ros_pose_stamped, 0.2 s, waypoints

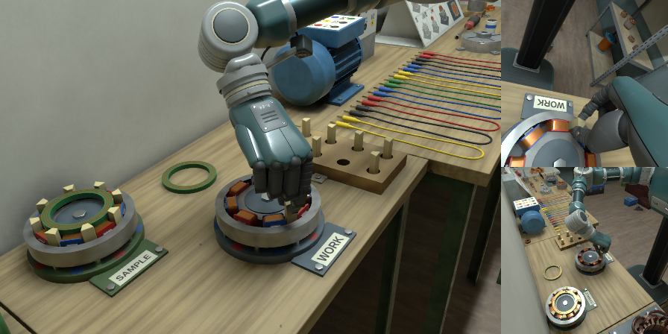R 445 25 79, -2 -1 -100, -91 41 2, 0, tips 16 36 124, 16 58 125, 6 45 62, -10 43 55, -22 42 51. Base. Camera 180 420 418, 54 -66 -51, -79 -60 -6
pose: {position: {x: 0.4447, y: 0.0250, z: 0.0789}, orientation: {x: 0.545, y: -0.838, z: -0.003, w: 0.010}}
gripper: {position: 0.0004}
thumb: {thumb_x: 0.0157, thumb_y: 0.0364, thumb_z: 0.1244}
index: {index_x: 0.0164, index_y: 0.0584, index_z: 0.1252}
middle: {middle_x: 0.0062, middle_y: 0.0451, middle_z: 0.0623}
ring: {ring_x: -0.0101, ring_y: 0.0434, ring_z: 0.0554}
little: {little_x: -0.0221, little_y: 0.0422, little_z: 0.0508}
base: {forward: 0.0000, left: 0.0000, turn_left: 0.000}

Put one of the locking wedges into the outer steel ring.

pose: {position: {x: 0.4449, y: 0.0252, z: 0.0691}, orientation: {x: 0.545, y: -0.838, z: -0.003, w: 0.010}}
gripper: {position: 0.0000}
thumb: {thumb_x: 0.0168, thumb_y: 0.0468, thumb_z: 0.1211}
index: {index_x: 0.0178, index_y: 0.0483, index_z: 0.1216}
middle: {middle_x: 0.0062, middle_y: 0.0451, middle_z: 0.0622}
ring: {ring_x: -0.0105, ring_y: 0.0429, ring_z: 0.0556}
little: {little_x: -0.0216, little_y: 0.0422, little_z: 0.0509}
base: {forward: 0.0001, left: -0.0001, turn_left: 0.000}
